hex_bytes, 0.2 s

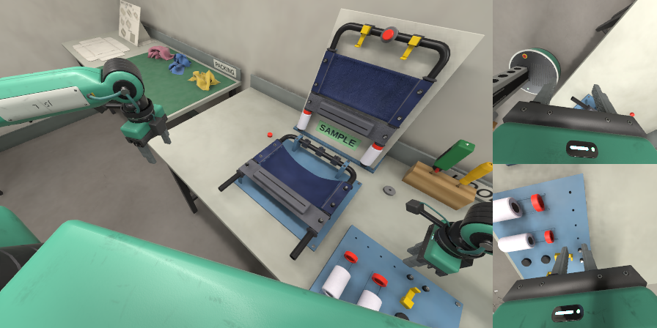R 434 534 120, 0 100 0, 70 0 71, 27. L -258 402 383, 0 100 0, 27 0 96, 72. Base. Head 15 51. Camera 1452, 0 78 63, 100 0 0

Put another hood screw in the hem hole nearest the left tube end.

67182B92D800800800C207FB7FD7FD800800800585800800800800800
